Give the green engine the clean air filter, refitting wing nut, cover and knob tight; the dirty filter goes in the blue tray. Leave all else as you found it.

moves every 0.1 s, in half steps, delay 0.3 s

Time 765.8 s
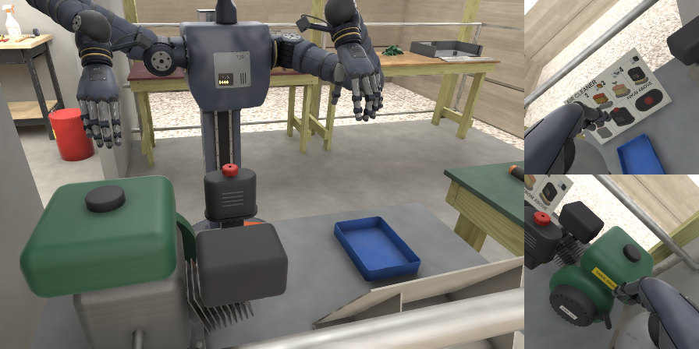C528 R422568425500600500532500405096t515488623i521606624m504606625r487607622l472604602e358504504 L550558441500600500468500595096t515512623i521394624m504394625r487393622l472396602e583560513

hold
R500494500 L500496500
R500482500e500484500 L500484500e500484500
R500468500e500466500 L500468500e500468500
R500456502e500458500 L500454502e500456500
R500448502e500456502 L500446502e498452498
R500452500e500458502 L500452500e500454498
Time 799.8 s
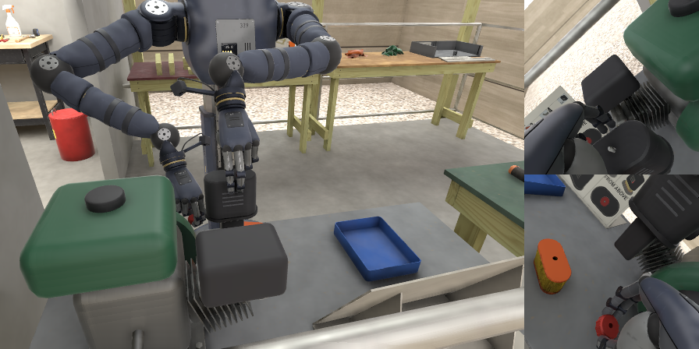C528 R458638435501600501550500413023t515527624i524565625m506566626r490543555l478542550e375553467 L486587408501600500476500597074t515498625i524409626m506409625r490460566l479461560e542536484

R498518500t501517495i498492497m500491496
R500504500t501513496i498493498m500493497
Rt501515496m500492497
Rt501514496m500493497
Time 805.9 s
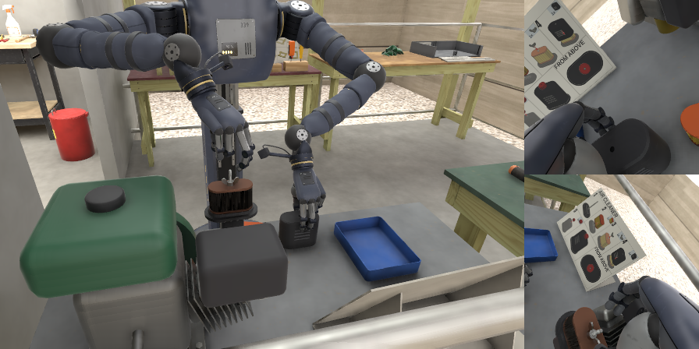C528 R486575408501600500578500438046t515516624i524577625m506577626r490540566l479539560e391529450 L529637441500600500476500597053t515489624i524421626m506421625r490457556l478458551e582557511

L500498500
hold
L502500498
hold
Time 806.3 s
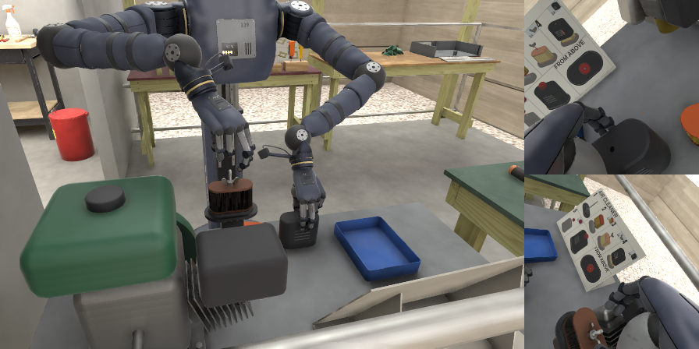C528 R486575408501600500578500438046t515516624i524577625m506577626r490540566l479539560e391529450 L529637441500600500476500597053t515489624i524421626m506421625r490457556l478458551e582557511

hold
hold
Rt501499501i500502501m500499499
Rt500493502i498509502m499490495
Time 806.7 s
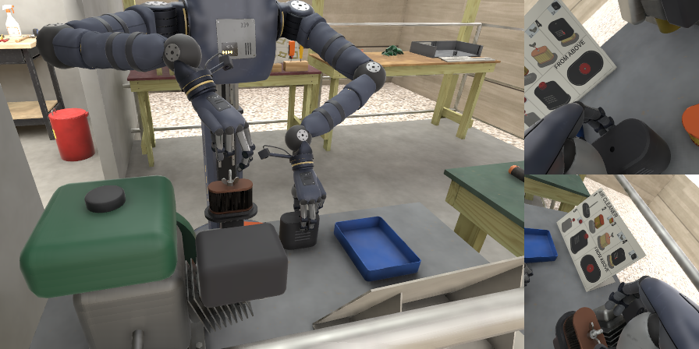C528 R486575408501600500578500438046t515516624i524577625m506577626r490540566l479539560e391529450 L530637441500600500476500597053t515489624i524421626m506421625r490457556l478458551e582557511

Rt500483501i495519501m499475480
Rt500477499i493522499m500469460
Rt500479497i494519496m500480461 Lt502479497m500511497
Ri496510497m501491474
Rm501499489
Rm501499494
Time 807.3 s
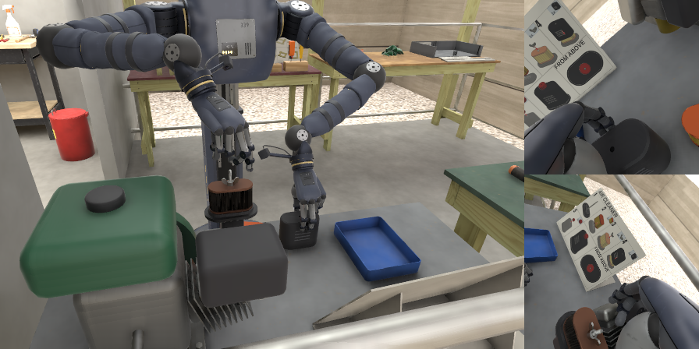C528 R486575408501600500578500438061t515497625i518599626m505547594r490540566l479539560e391529450 L530637441500600500476500597053t515489624i524421626m506421625r490457556l478458551e582557511

Rm500500496
hold
hold
hold
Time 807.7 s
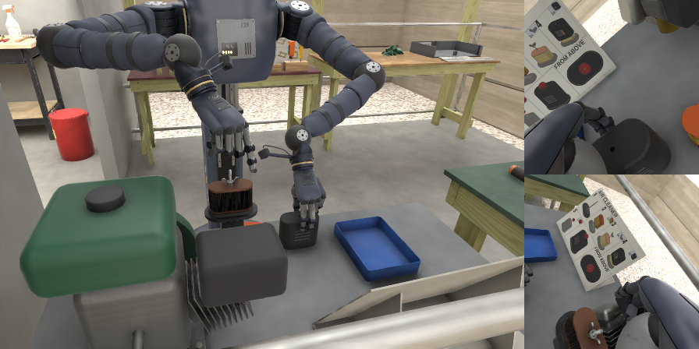C528 R486575408501600500578500438071t515488623i515606624m506544576r490540566l479539560e391529450 L530637441500600500476500597053t516489624i524421626m507421625r490457556l478458551e582557511

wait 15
R496528500t501514502i500486502 Lt500489499i499505499m500506499
R494554501t501517502i500482502 Lt500501500i500501500m500501500
R494552503t500515501i500485501 Lt500501500i500498500m500499500
R498532502t500511500i500489500 Lt500502500i500497500m500497500
R500514502t500511500i500489500 Lt500502500i500496500m500496500
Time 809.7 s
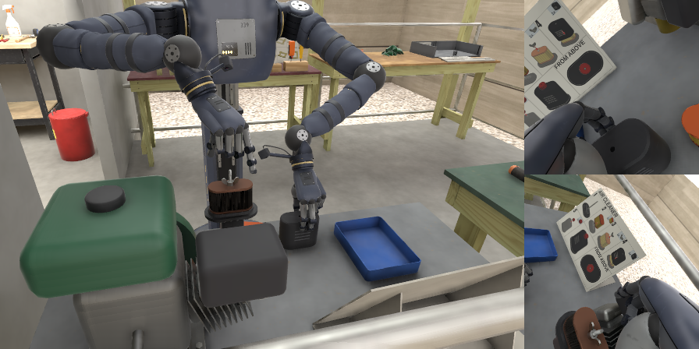C528 R486580408500600500578500438061t515495624i515597625m506543574r490540566l479539560e390531450 L530637441500600500476500597054t516490624i524421625m507421625r490457556l478458551e582557511

Rt500513500i500489500 Lt500507500i500492500m500491500r500501502l500501501
Rt500511500i500489500 Lt500506500i500492500m500492500r500503504l501503503
Rt500509500i500495500 Lt499503500r500501505l501502506
Rt500507500i500494500 Lr500501503l500501503
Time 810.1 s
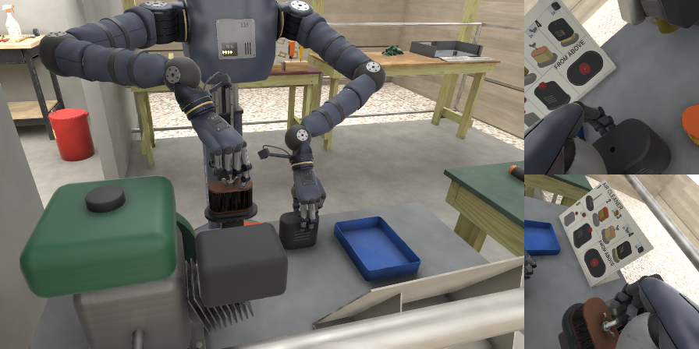C528 R485586408501600500578500438036t515511625i515581626m506543574r490540566l479539560e390533451 L529637441500600500476500597061t516493624i524417626m507417625r490457556l478458551e582556511

Rt500502500i500495500 Lr500499504l500500502
Ri500498500 Ll500500502
Rt501511497i501489497m500500499r500501499l500500499 Lr500500503
Rt500505500i500494500m500501500r500501500l500499500
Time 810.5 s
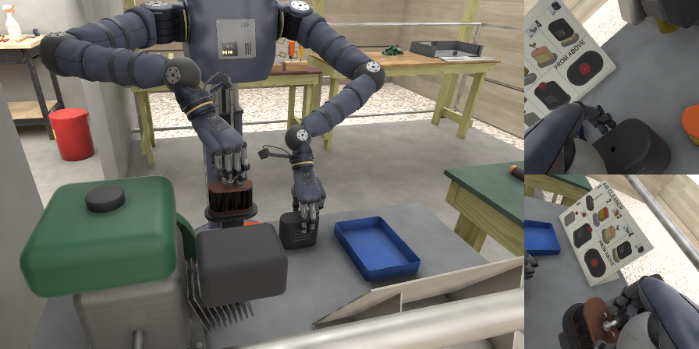C528 R485586408501600500578500438020t515522625i515572626m506543574r490540566l479539560e390533451 L529637441500600500476500597072t515497624i524410626m507410625r490459561l478460555e582556511

Rt499504500i499496500m500500501 Lr500500502l500500502
Rt499501501i499499501m500500501r500500501l500500501 Lr500501501
Rt500503500i500496500 Lr500501501
Rt500504500i500495500 Lr500501501
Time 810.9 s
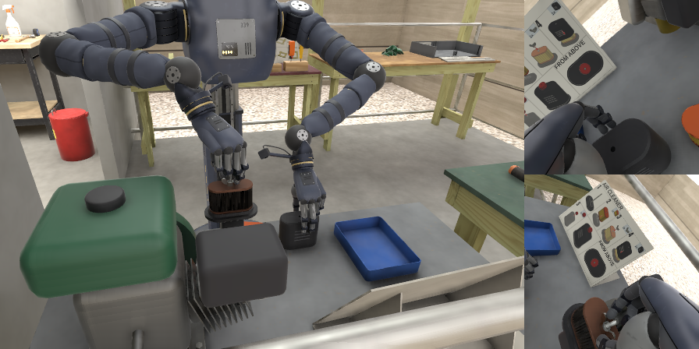C528 R485586408501600500578500438010t516529623i516564624m506543574r490540566l478539559e390533451 L530637441500600500476500597072t515497624i524410625m507410625r490459564l478460557e582556511

Rt500505500i500495500
Rt500504500i501495500 Ll501501501
R500500500t500504500i500500499
Rt500504500i500501499
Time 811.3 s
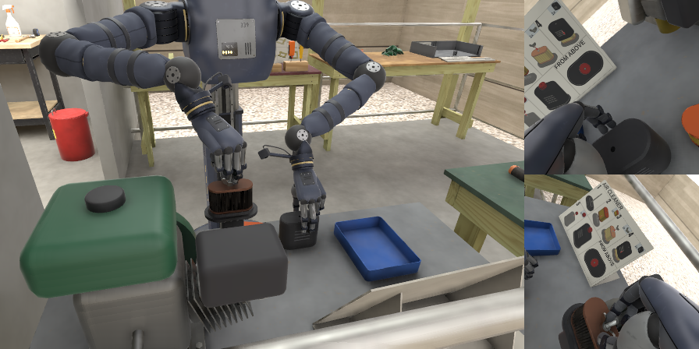C528 R485585408501600500578500438005t515532624i515561626m506543575r490540566l478539560e390533451 L530637441500600500476500597072t515497624i524410625m507410625r490460566l478460559e582556511

Rt501511496i502486495m500500499r500500499l501500499
Rt503524489i505472488m500500497r500500497l501500497
Rt505534480i508461478
Rt504533481i508464478m500500497r500500497l501500497
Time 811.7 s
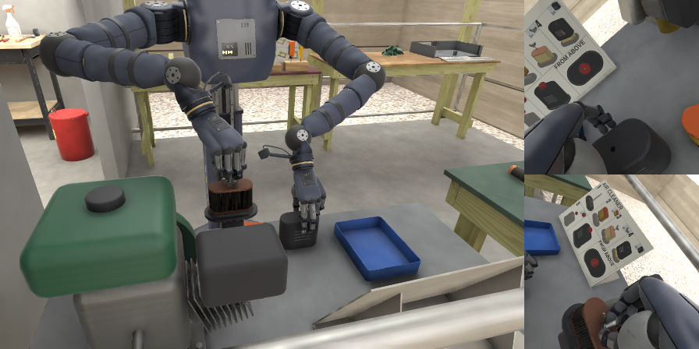C528 R485586408501600500578500438001t515536624i516560625m506544575r490540566l478539560e390533451 L530637441500600500476500597072t515497624i524410625m507410625r490460566l479461560e582556511

Rm500500497r500500497l501500497
R498500502502482500500t502530483i507467480m500500497e502490498 L500488502
R498500502502450502500t501526486i506470483m500500497r500500497l500500498 L500468502
R498502502500430502500t501523489i506473486m500500497r500500497l500500498 L500454500
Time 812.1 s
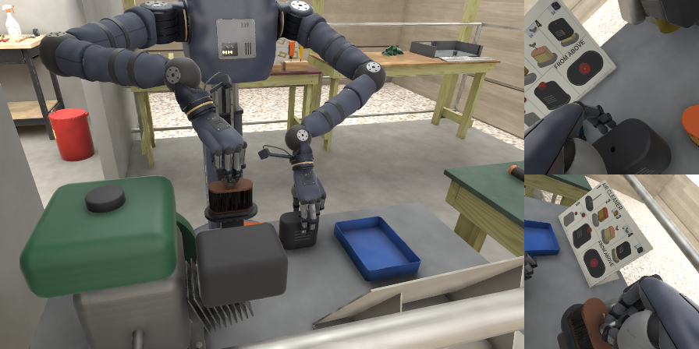C528 R485585408501600500578499438000t517541622i516555624m506544571r490540562l479539556e390533451 L530637441500600500476500597072t515497624i524410625m507410625r490460566l479461560e582556511

R500502504500424500500t500520491i505475488m500500497l500500498 L498450500
R501502506502422500500t498515493i504480491m500500497r500501497l500501498 L500452500e512470495
R501502508502416500500t495513494i504481492m500500497 L500470502e508478495
R501504510502410500500t492511495i504482492m500500497l500501499 L500488502e502496500
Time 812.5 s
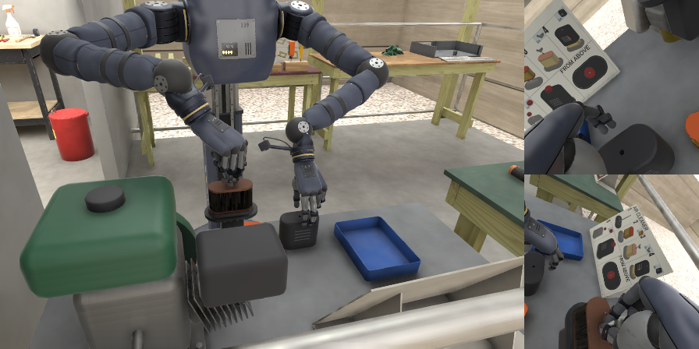C528 R485585407500600500596500471000t520541622i516555625m506544567r490540559l479539554e391532450 L530630441500600500476500597072t515497624i524410625m507410625r490460566l479461560e584554511

R499504510502408502500t491512495i504480491m500501498r500501499l500501499
R499504510502412502500t491514494i504479490m500501498
R497502506500444500500t493519491i499480490r499501499l500501499
R498502500500478500500t495518492i502482491r499501499
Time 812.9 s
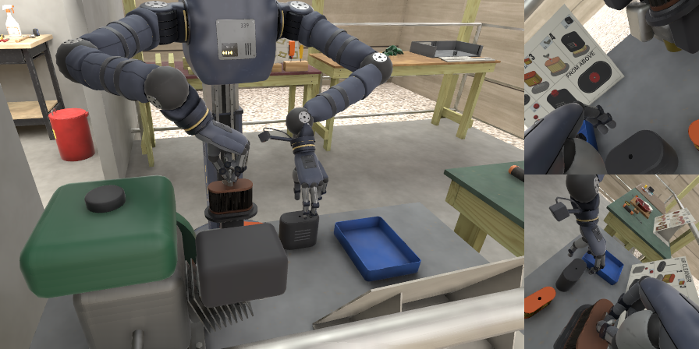C528 R486585407501600500594499533000t522541622i520555625m506544564r490541557l479540552e401536447 L530624441500600500476500597072t515497624i524410625m507410625r490460566l479461560e586550511

Rt499515494i503484493
Rt500515493i502483492r500501499
Rt500515493i502483491
Rt499514494i501484492
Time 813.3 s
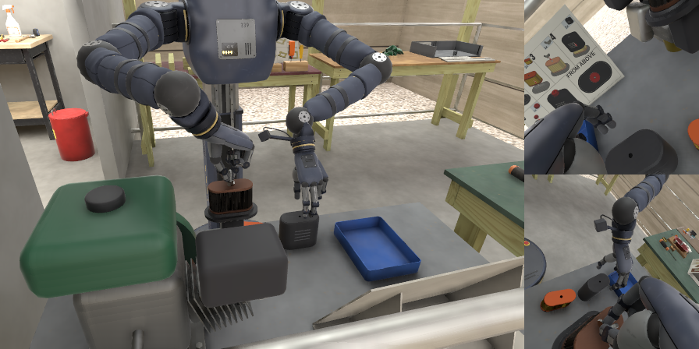C528 R485585408501600501578499563000t518541623i518552624m506545562r490542556l478542551e413537445 L529624441500600500476500597072t515497624i524410625m507410625r490460566l479461560e586550511

hold
Rt501517493i504482491
L502502498
Rt501518492i504481490
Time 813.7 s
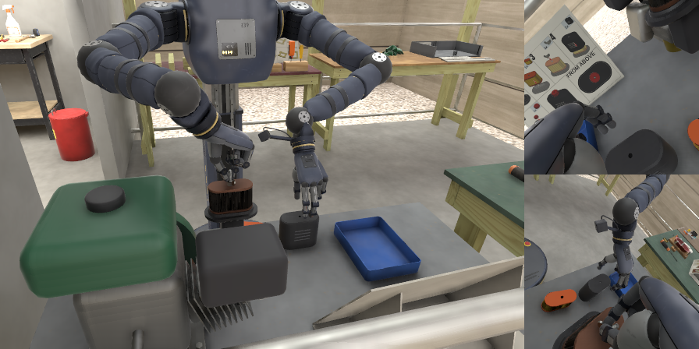C528 R485585408500600501578499563000t517541622i517552624m506545562r490543556l478542551e413536444 L529624441500600500476500597072t515497624i524410625m507410625r490460566l479461560e586550511

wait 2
R502502496500516500500t501510496i502490496 L500456500t500495500i499505500m500505500
R503500494500532500500t500501500i500499500e470496505 L502410500e520450498
R507500493500538500500t500499500i500501500 L504394502m500505500e522438498
R513502493500538500500t500498500i499503500 L510398503t500496500i500505500m500505500e522442504
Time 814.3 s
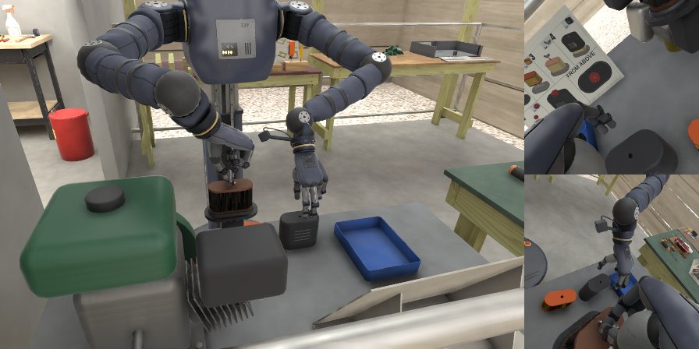C528 R485585408500600501579499562000t518541622i517550623m506545562r490543556l478542551e412537445 L530624441500600500476500597072t515497624i524410625m507410625r490460566l479461560e587549511

R517502490498538500500t500498499i499504499 L523400506t500496500e528446516
R519502490498536498500t498494499i499508500m500500502r500499502l500499501 L533402511t500496500e532444525
R521500492500536498500t495484500i499519502m500499505r500499504l500499504 L542406518t500490500i500504500m499505499r500500499l500500499e535446535
R523500492500538500500t493474499i499526502m500497506r500497504l500499503 L548410522t500499500i500501500m499500500r499500500l500499500e536450543
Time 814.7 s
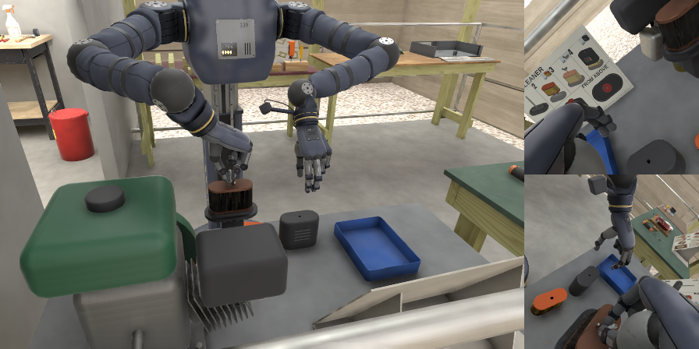C528 R486585408500600501593500538000t520536623i517553624m506545562r490543556l478542551e406536446 L531600442501600499476501597059t515491624i523417625m507417625r490460566l479461560e592536512

R523498490500538500500t494468498i499527501m500500505r500499505l501499505 L552412523m500499500e535452547
R521498488500536498500t498480499m500500506e494498501 L548418522e530456545
R519500488498536498500t501495501i500509500m500501505r500500503l500500503e498494498 L527450514i500499500
R519500490498536500500t502504502i500503500m500500504r500500502l500500502e500488498 L508484503r501500500l500501500
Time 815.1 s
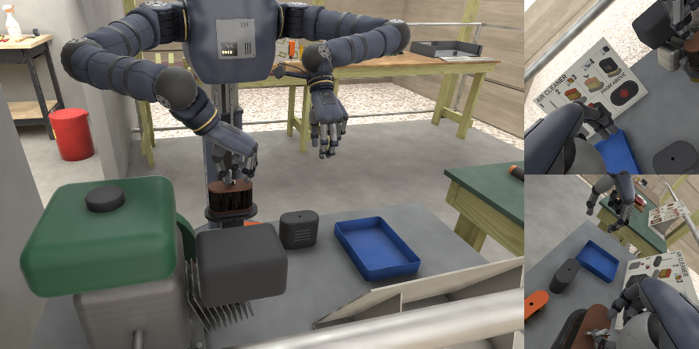C528 R491585405500600501599500511030t515514624i516576625m506543568r490540560l478540554e404535446 L541580446500600500476501597050t515485625i523420626m506420625r490460566l479461559e600524521

R520500494500526500500r500500502e506490497
R522500500500514500500r500500502l501500501
R519500506r500500502l501500501
R517500514t501505500
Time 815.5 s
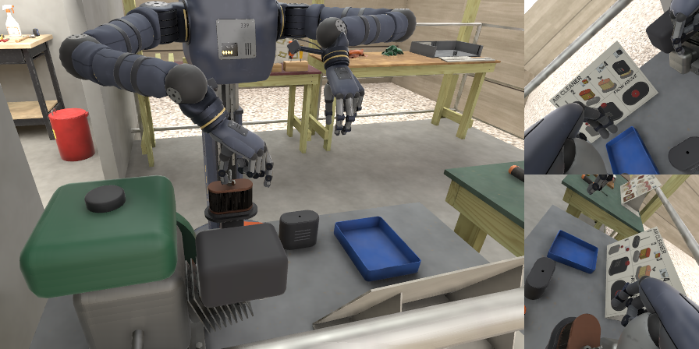C528 R495585403500600501599500484048t515503624i515589625m506544573r490540564l478540558e404533446 L546571448500600500476500597054t515488624i524419625m506419625r490460566l478461560e602521525

R516500519t503508501l500499501
R512498523t506509501
R508500525t509510501
R509500527t513511501 L504498504
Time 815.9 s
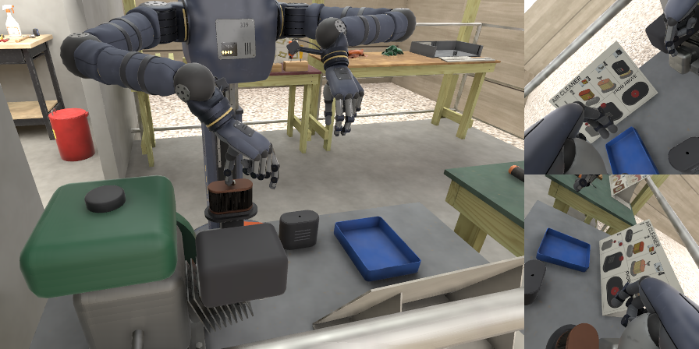C528 R498585404500600500598500480053t509498623i515589625m506544574r490540566l479540559e405533445 L545571448501600500476500597054t515488624i524419625m506419625r490460566l478461560e602521525

R505500528t516511502
R499500528t519510502
R494500527t522510502
R492500525t524508502 L501498506
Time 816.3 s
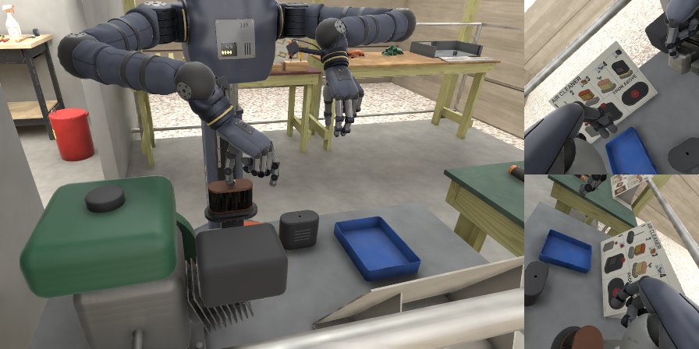C528 R497585406500600500598500481050t503501622i515589625m506544574r490540566l478539560e404532446 L545571447501600500476500597054t515488624i524419625m506419625r490460566l478461560e602521525

R490502523t525506502
R490502519t526503501
R491500513t525502501
R492498503t521504500
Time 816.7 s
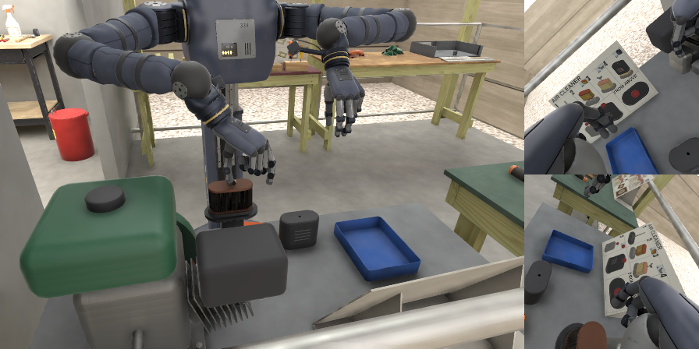C528 R495585407500600500598500482042t503509623i515589625m506544574r490540566l478539560e400532447 L546571447500600500476500597054t515488624i524419625m506419625r490460566l478461560e602521525

R493500489t510503500 L502500502
R494502482t496498500
R498502482t491494500
R502500484t489494500
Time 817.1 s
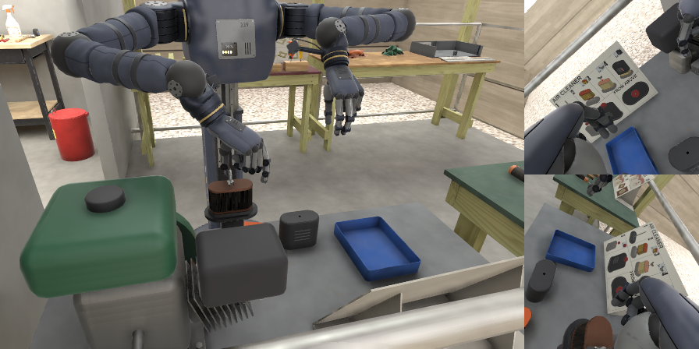C528 R493585408500600500598500481042t528510624i515589625m506544574r490540566l478539560e399533447 L546571448500600500476500597054t515488624i524419625m506419625r490460566l478461560e602521525

R509498485t490496500
R513498489t493499500
R513500493
R514500495t498500500
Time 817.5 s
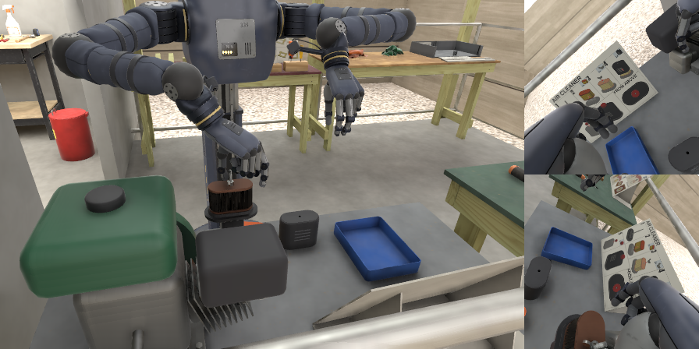C528 R492585404500600501598500481047t521505624i515589625m506544574r490540566l478539560e401533447 L546571448501600500476500597054t515488624i524419625m506419625r490460566l478461560e602521525

R516498497e516492495
R518498500t498504500
R519500506t498506500
R517500510t498508500
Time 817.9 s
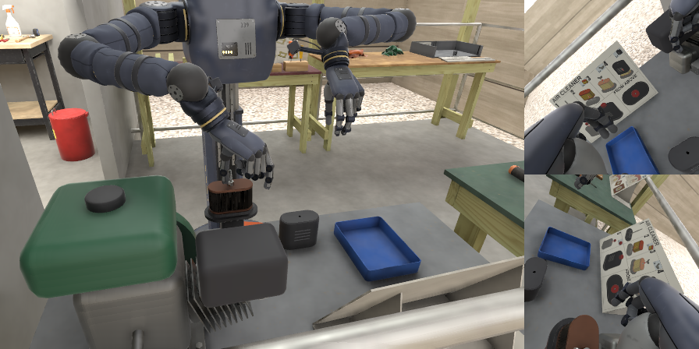C528 R495585403500600501598500481051t516500624i515589625m506544574r490540566l478539560e404533446 L546571448501600500476500597054t515488624i524419625m506419625r490460566l478461560e602521525

R515498515t499510501
R516498517t501511501
R516500521t504512501
R514500523t507513501
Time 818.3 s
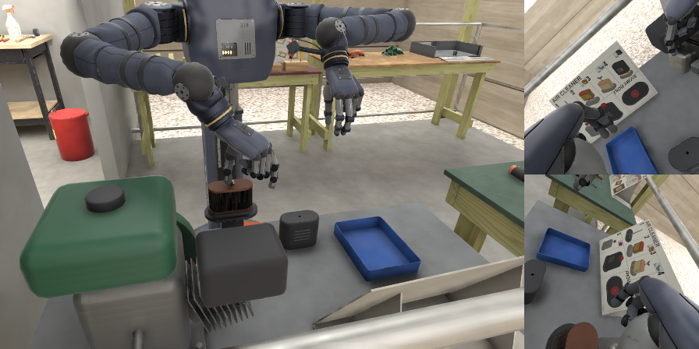C528 R497585403500600501598500480053t513498624i515589625m506544574r490540566l478539560e405532445 L545571448501600500476500597054t515488624i524419625m506419625r490460566l478461560e602521525

R512500521t511514501 L504500504
Rt514514502
Rt517514502
Rt519514502
